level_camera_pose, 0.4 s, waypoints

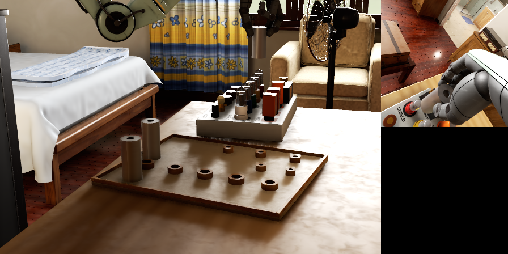R 192 189 1604, 0 100 -1, 96 1 27, 32, tips 19 30 148, 30 82 150, 7 82 150, -13 52 67. Camera 433, -1 28 96, 100 2 0
R548547651500600499596501527032t500500500i500500500m500500500r500500500

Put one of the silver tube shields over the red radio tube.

R549555654500600500596500528018t501518495i499490498m500491497
